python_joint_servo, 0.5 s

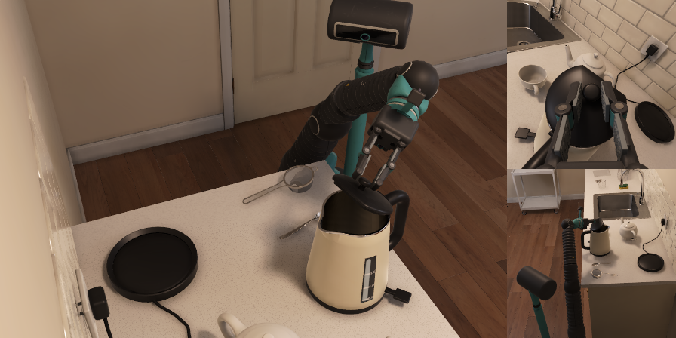R joints -48 21 31 -55 74 -161, 591 323 1175, 96 -10 -27, 0 -93 37, 23. Torso joints 136. Camera 1349 449 1824, -69 -31 -65, -40 91 -1
arm.servo_j([-0.845, 0.368, 0.537, -0.954, 1.298, -2.806])
arm.gripper.move(0.023)
torso.move(0.136)

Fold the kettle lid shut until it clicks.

arm.servo_j([-0.694, 0.296, 0.653, -0.591, 1.193, -2.673])
arm.gripper.move(0.018)
